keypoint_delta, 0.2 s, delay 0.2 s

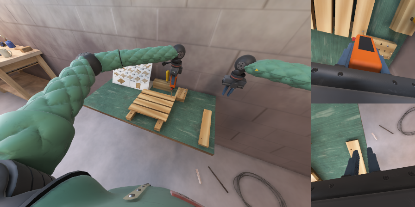R 474 457 537, 0 100 0, 92 0 -39, 19. L 134 443 665, -1 100 0, 38 0 93, 42. Base. Head 11 45. Camera 646, 0 72 70, 100 0 0

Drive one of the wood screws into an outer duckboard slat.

R500501501 L499517500499499491505500510 B500500500 E500500
